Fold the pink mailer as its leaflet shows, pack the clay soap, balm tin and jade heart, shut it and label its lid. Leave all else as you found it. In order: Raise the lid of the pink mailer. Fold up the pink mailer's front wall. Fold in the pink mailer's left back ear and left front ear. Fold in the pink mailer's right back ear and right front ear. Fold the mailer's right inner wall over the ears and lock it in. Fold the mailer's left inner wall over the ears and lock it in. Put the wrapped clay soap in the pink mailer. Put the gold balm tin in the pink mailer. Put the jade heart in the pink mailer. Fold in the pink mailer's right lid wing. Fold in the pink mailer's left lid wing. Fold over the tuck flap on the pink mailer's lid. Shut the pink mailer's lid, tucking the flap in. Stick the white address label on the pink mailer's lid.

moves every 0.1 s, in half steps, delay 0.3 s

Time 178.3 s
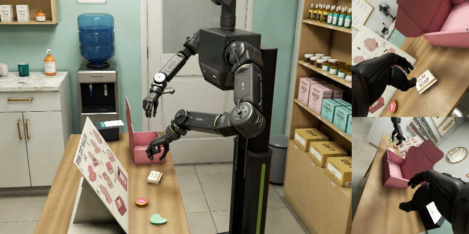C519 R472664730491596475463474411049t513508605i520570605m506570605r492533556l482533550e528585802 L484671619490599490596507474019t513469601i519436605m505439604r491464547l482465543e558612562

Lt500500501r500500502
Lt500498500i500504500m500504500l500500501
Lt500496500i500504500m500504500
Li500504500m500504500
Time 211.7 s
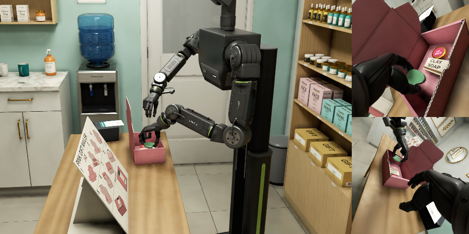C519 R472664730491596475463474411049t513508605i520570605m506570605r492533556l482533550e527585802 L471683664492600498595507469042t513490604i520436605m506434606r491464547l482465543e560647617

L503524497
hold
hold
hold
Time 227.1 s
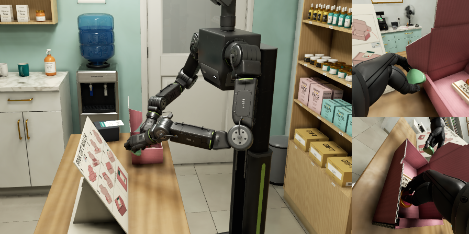C519 R470686691484599497474493404010t513528605i520550605m505551605r492534555l482533550e518627776 L460670638486579560599509511041t512489605i521436605m506434605r492464547l482465543e562640593

R502502501
R502508501
R502512501
R502516501
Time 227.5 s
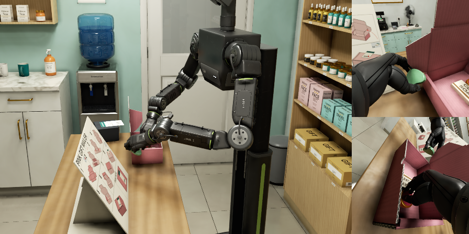C519 R470686691484599497474493404010t513528605i520550605m505551605r492534555l482533550e518627776 L460670638486579560599509511041t512489605i520435605m505434605r492464547l482465543e562640593

R502520501 Lt502466490
R500522500
hold
hold
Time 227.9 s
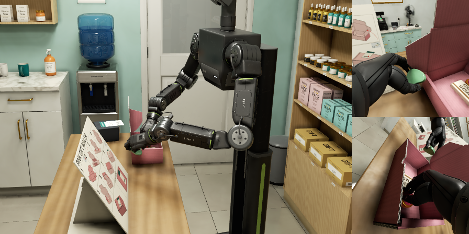C519 R470687691484599497474493404010t512528604i520550605m505551605r492534555l482533550e518627776 L461670638486579560599509511041t513488605i519435605m505434605r492464547l482465543e562640593

R499522502t503497501
Rt504497501 Lt501467490m500519493
R499522502
Rt505496502
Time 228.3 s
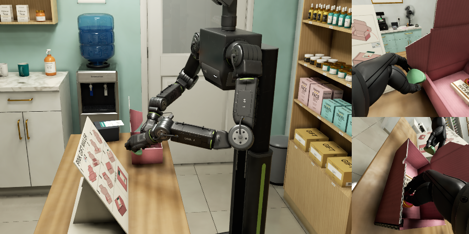C519 R470687691484599498474493404008t510530604i520550605m505551605r492534555l482533550e518627776 L461670638486579560599509511041t513488605i519435605m505434605r492464547l482465543e562640593

Ri500501500
Rt506496502
Rt506495502
Rt507494502
hold
Rt507493503
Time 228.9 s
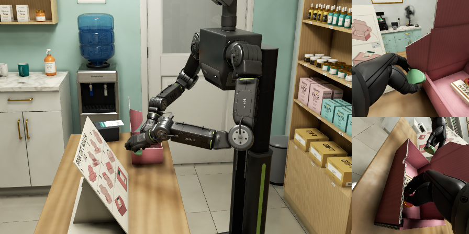C519 R470687691484599498474493404008t511530603i520551605m505551605r492534555l482533550e518627776 L461670638486579560599509511041t512489604i519435605m505434605r492464547l482465543e562640593

R501524503t508493503
Rt508492503 L505498485
L515496467t501466490i499515497
Rt509490502 L539492464
R502524501 L564486479
Rt509489503 L571480508493504502500
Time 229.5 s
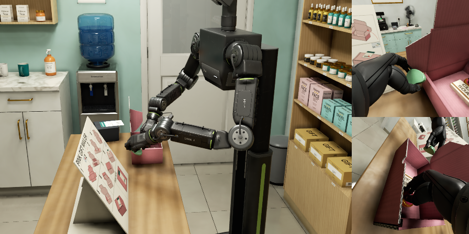C519 R470687691484599497474493404007t511531604i520551605m505551605r492534555l482533550e518627776 L461669638486579560599509511041t512489604i519435605m505434605r492464547l482465543e563639592

Rt509489503 L565482534481510506500t503467491
L542484552469514511500
Rt510489503 L520490561462516513500
Rt511488503 L506492565460516514500
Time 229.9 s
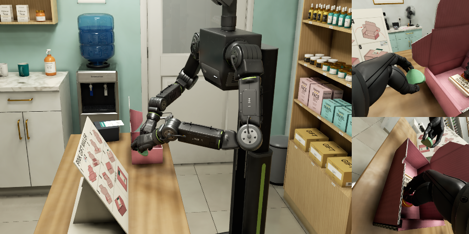C519 R470687690484599498474493404009t511530604i520551605m505551605r492534555l482533550e518627776 L471667635486580559599510510041t510488604i520435605m505434605r492464547l482465543e572638589

L500494565457516516500
Rt511487502 L498494565457516516500
L498496565457518516500
Rt511486502 L497496566457518516500
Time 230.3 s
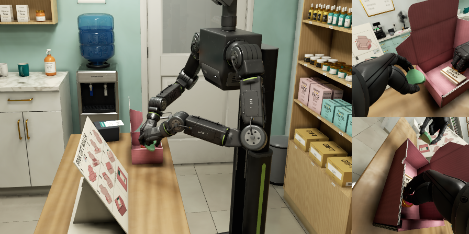C519 R470687690483599498474493404008t512530604i520551605m505551605r492534555l482533550e518627776 L475666644484589542598519499041t510489604i520436605m505434605r492464547l482465543e572641595

L497496566457518517500t505467491i498514497
L497500566455516515500
Rt511486502 L495508566456516511500
Rt510485502 L485534554465516497500
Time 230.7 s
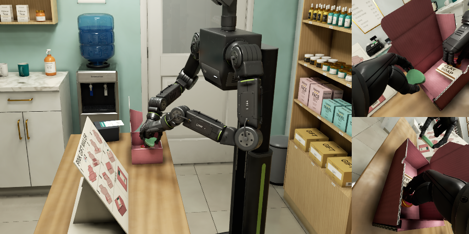C519 R470687690484599498474493404009t512530604i520551605m505551605r492534555l482533550e518627776 L475666654478595521595525484041t510489604i520436605m505434605r492464547l482465543e569644603

L471566537477512480500t503466490i498515497
L467594519490508467500
Rt509484503 L473610506498504461500
Rt502497501i499498499m500498499l500500499 L483596501502502467500
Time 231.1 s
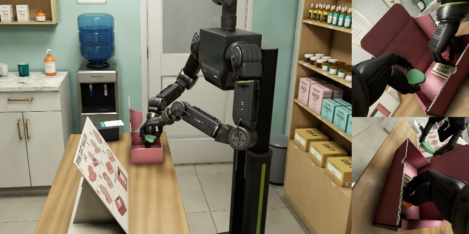C519 R470687690484599497474493404009t513529603i520551605m505551605r492534555l482533550e518628776 L473670664477597500592521468041t512489605i520436605m505434605r492464547l482465543e563646611

Rt501504499i499496499m500496498r500500498l501500498 L492570498504500476500
Rt501508498i499494499m500495498 L496546499
Rt502509497i499494498m499496498r500500497l501500498 L499532497502500492500
Rt502508498l501500498 L498522499
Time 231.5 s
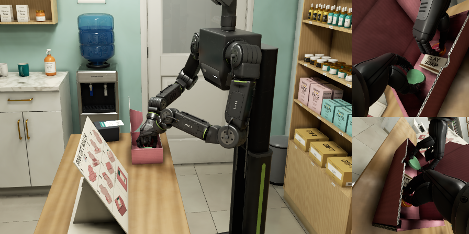C519 R470687690484599498474493404008t513530603i520550605m505550605r492534555l482533550e518627776 L470685665495600499594505466041t512489605i520436605m505434605r492464547l482465543e555646614

Rt499493503i501503501m500505502r499500500l500500499 L498512499501500496500
R501522509r500500502l500500502
Rt499489504i502506503l500500502
R502524507t499486504i502507503r500500502
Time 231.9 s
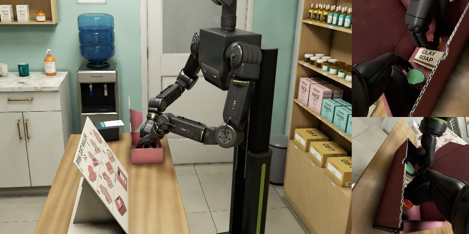C519 R470688689484599496474492404000t514537601i519546603m505546603r492534553l483533548e518628776 L470690664499600500594501466041t512489605i520436605m505434605r492464547l482465543e554646614

Rt499484504i502507503l500500501
Rt499483504i502508503
Rt499481505i503509504
Rt499480505i503510504
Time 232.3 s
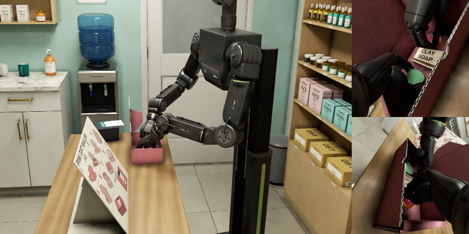C519 R470688690484599496474492404000t513536602i519547603m505551605r492534555l482533550e518628776 L470691664500600500594500466041t512489605i520436605m505434605r492464547l482465543e554646615

Rt499478505i503512504 L497500501t502465490
Rt499478504i503513503 L496502501
Rt500477504i502513503
Rt501475504i501508501
R500524506t502474504i499497499 Lt502466491
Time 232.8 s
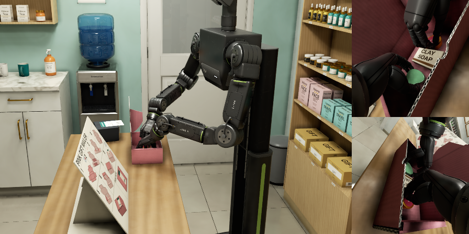C519 R470688690484599496474492404004t512534603i521551606m505551605r492534555l482533550e518628776 L470691664500600500594500466041t511489605i520436605m505434605r492464547l482465543e554646615

Rt502472504i498493498
Rt502471504i498493498
R499524508t503470504i499496499 Lt502477495i499509498m500513496
Rt503469504 Lt501494500i500502500m500503500
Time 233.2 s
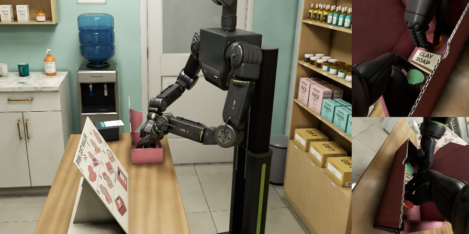C519 R470688690484599497474492404007t511534602i521555606m505551605r492534555l482533550e518628775 L470691664500600500594500466041t511489605i520436605m505434605r492464547l482465543e553646615

Rt504469504 Lt501500500i500499500m500499500
Rt504468503 Lt500501500i500498500m500499500
Rt504467503 Lt500501500i500498500m500498500
Rt504467502 Lt500502500i500498500m500498500
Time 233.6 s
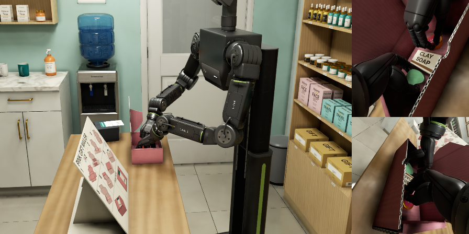C519 R470687689484599497474492404006t512532603i520551605m505551605r492534555l482533550e518628775 L470691664500600500594500466044t511491605i520435605m505433605r492464547l482465543e553646615

Rt504466502 Lt501506499i500494500m500493500r500500501l500500501
Rt505466501 Li500493500m500492500r500500503l501502503
Lt501503500m500495500r500501503l500501503
Rt505467501 Lm501500500r500502506l500502505
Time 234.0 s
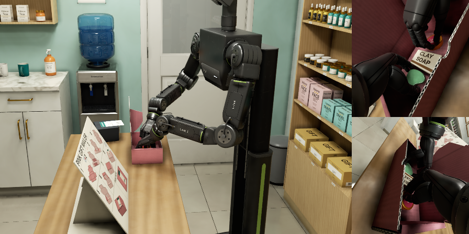C519 R470687689484599497474492404007t512531604i520551605m505551605r492534555l482533550e518628775 L470691664500600500594500466053t511495604i520430606m505428605r492464548l482465543e553646615

R503526511 Lt501499501l500501504
Rt506471502 Lm500501500r500500503
L499496502t501499500r500500502
Rt506475502 L499492502l500500501
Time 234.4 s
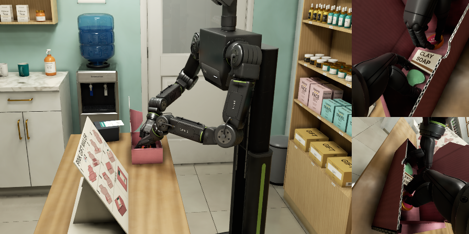C519 R470687689484599497474493404012t512526603i520551605m505551605r492534555l482533550e518628775 L470691664500600500594500466058t512497604i520426605m506426605r492466553l482467548e553646615

Rt506476502 L499486502499500502500
Rt507477503 L499478502498500506500r500501501
R502524507t507478503 L499462502498500512500
Rt507479503 L503430503497500522500
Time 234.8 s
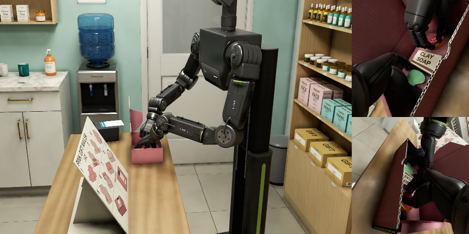C519 R470687690484599497474493404014t512525603i520551605m505551605r492534555l482533550e518628775 L470689664500600500594501466057t513495605i520426605m505426605r492466555l482467550e554646615

Rt507480502 L506412502495500528500
Rt507482501 L506430502497500522500
Rt508483501 L502462501
R501526509t508484501
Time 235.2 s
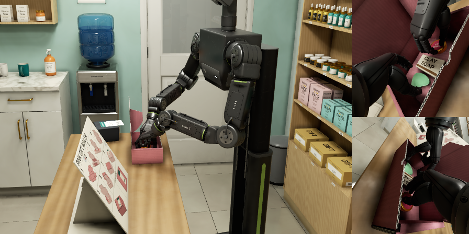C519 R470687690484599498474494404014t512524605i520551605m505551605r492534555l482533550e518628775 L470680664490599499594509466057t513496604i520426605m505426605r492466556l482467550e557646613

Rt508485501
R502524507t508486502 L497500501
Rt508487502
Rt507488502
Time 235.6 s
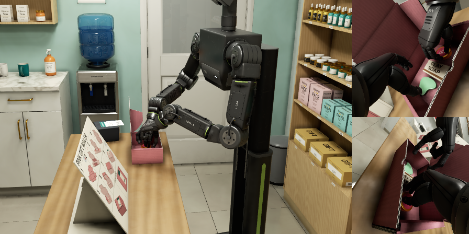C519 R470687690484599498474494404014t512525604i520551605m505551605r492534555l482533550e518628775 L470675664484599499593514466057t513496604i520426605m505426605r492466556l482467550e558646613

Rt507488502
Rt507489502
Rt507490502
hold
Rt507491502
Rt507492502
